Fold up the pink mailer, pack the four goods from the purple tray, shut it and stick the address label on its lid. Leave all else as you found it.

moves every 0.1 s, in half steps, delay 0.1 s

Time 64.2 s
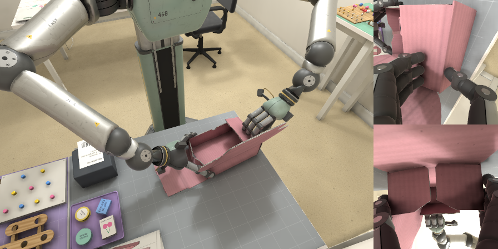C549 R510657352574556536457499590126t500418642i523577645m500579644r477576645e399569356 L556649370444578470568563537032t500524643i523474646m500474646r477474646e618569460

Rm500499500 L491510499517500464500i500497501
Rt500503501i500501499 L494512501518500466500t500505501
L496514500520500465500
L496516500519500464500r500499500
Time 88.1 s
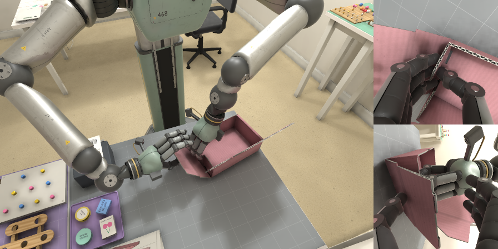C549 R496641348586513549511401506092t500444645i523554647m500554647r477554647e387582365 L507656355470594483565533568000t500509644i523498645m500492647r477497645e581565415

R482516473495500509500 Lt500501500m500499500
R477514462496500506500 Li500499500r500499500
R478508464t500501500 Lt500501500i500498500r500498500
R486502478 Lt500502500i500498500m500499499
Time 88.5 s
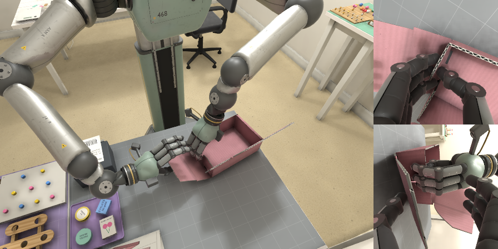C549 R491644340586517549515401509092t500444645i523554647m500554647r477554647e389581364 L507656355470594483565533568002t500510644i523497645m500490648r477496645e581565415

L502494504r500498500
Rt500499500 L502466506t500505500i500495500m500495499r500495500
R502496504e504504498 L510440509t500509501i500488501m500491500r500489501e508460503
Re505498496 L532442514502504495500t500512501i500484502m500489500r500486502
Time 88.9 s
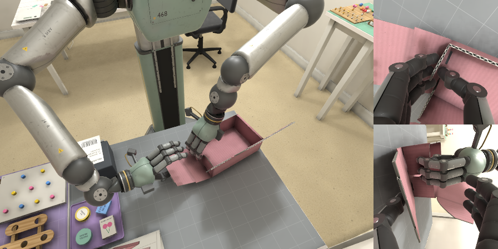C549 R491644339586517549514401509092t500444645i523554647m500554647r477554647e389581363 L507652356470594483565533568007t500513644i523494645m500488647r477493645e583561415

L559462525506510489500t500513501i500483502m500489500r500484502
L580478533506514484500t500514500i500485501m500489500r500485501
L592490537507514482500t500514500i500486500m500488500r500486500
L595494540509516481500t500512500i500488500m500489500r500488500
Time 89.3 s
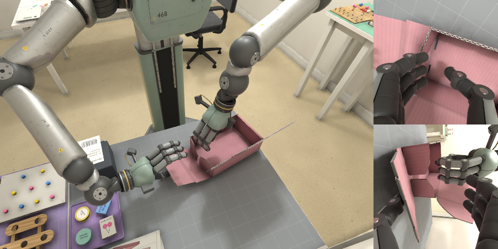C549 R491644339586517549515401509093t500444645i523554647m500554647r477554647e389581363 L524644362479597489574523563037t500529645i523474647m500473647r477474647e589553420

L595494540509516481500t500507500e522468521
Rt500500499 L594494538509516481500e519470520
L597494539508516479500e520472522
L587500537507514482500e517480519
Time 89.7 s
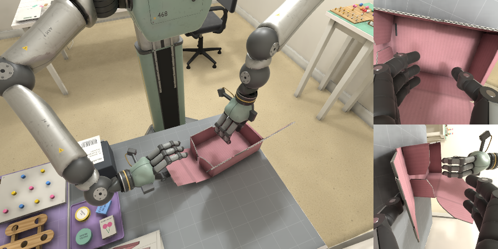C549 R491644339586517549515401509093t500443645i523554647m500554647r477554647e389581363 L542644369491599496582510556051t500535645i523467647m500466647r477467647e594546425

L572508530506512484500e513486514
L543528519
L517546508
L502556504
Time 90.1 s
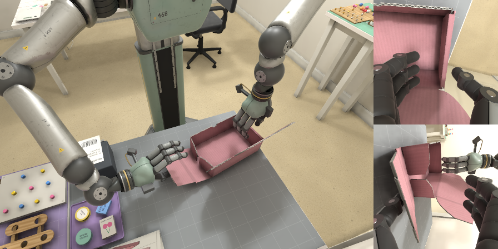C549 R491644339586517549515401509093t500443644i523554647m500554647r477554647e389581363 L555648374499600500586501550052t500535645i523466647m500466647r477466647e596547427

L501554502
L499554503
L500552504
L502540504
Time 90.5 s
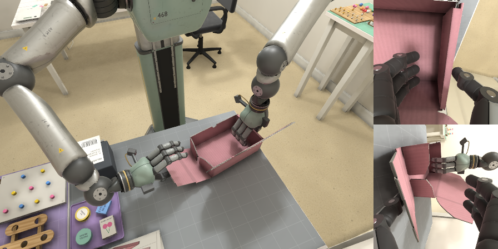C549 R491644339586517549515401509093t500443644i523554647m500554647r477554647e389581363 L555660374500600500586500550052t500535645i523466647m500466647r477466647e595555425

L501528502
L499522503500502500500
Rt500501501 L500526504
L502526506r500497501
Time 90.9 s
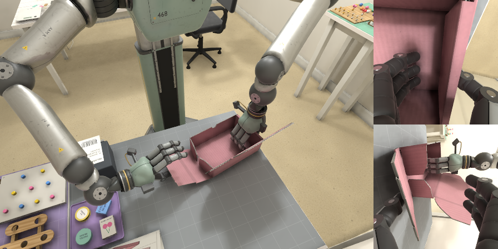C549 R491644340586517548514401509094t500443644i523554647m500554647r477554647e389581363 L554664374499600499587501550049t500535645i523468646m500468646r477469646e595557425

Li500497501m500497501
Li500496502m500496502r500495502
Rt500502500 Li500495502m500495502r500494502
Lr500493502
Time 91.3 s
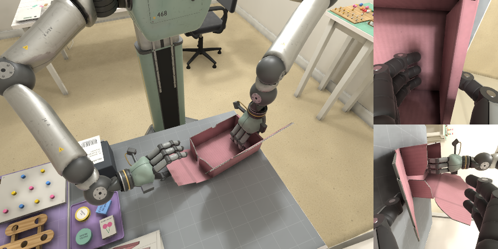C549 R491644340586517549515401509093t500444645i523554647m500554647r477554647e390581363 L554665374498600498587503549049t500535645i523468645m500468645r477469645e596558425

Li500494502m500494502
R504500498 Lr500492502
R503500497 L502524506t500501500i500494503m500494503r500492503
Li500494503m500493503r500491503
Li500493503
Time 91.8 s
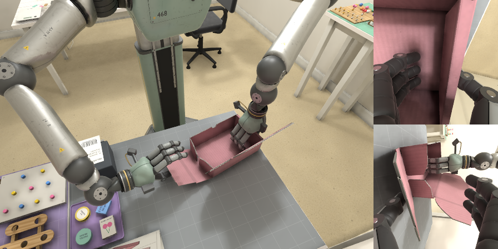C549 R491644339586517549515401509092t500444645i523554647m500554647r477554647e390581363 L555664374497600498587503549050t500535645i523468646m500468646r477468646e596558426

Lr500491502
Li500493502m500493502r500490502
R511504500499498503500 Lm500493502
R526516500500496504500 Li500493502m500492502
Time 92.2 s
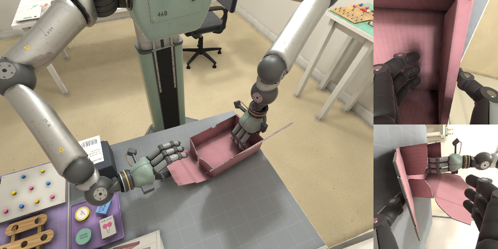C549 R491644339586517549515401509092t500444645i523554647m500554647r477554647e391581362 L555664374497600498587503549051t500536645i523467646m500467646r477468646e596558426

R534518498499494503500 Lr500489502
R530510500 Li500492502
R526496500500498500500
R522486501502500499500t500500501 Lm500492502r500489502
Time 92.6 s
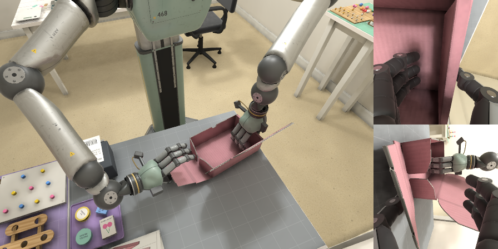C549 R498647339584519551516402510092t500444645i523554647m500554647r477554647e397583360 L555664374497600498587503549051t500536645i523467647m500467646r477467646e596558426

R524478505506500493500t500500501 Lr500489502
R525476509511500485500t500501500 Lm500492502r500488502
R527476512514500477500t500502500m500499500
R530482513515500474500t500507500i500497500m500497500r500498500 Li500492502
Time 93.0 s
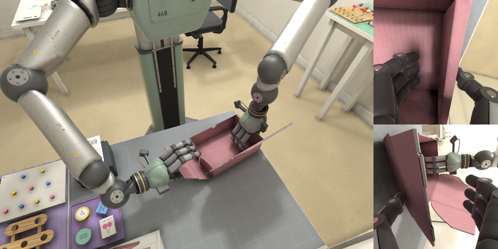C549 R502642341585507552506400503093t500443645i523554647m500554647r477554647e398588361 L555664374497600498587503549052t500536645i523466647m500466647r477467646e596558426

R530492515515500474500 Lm500491502r500488502
R530502515513502479500t500507500m500497500r500497500
R525506513509502485500t500507500i500497500m500497500r500497500 Lr500487502
R516506506t500506500i500497500m500496500r500496500
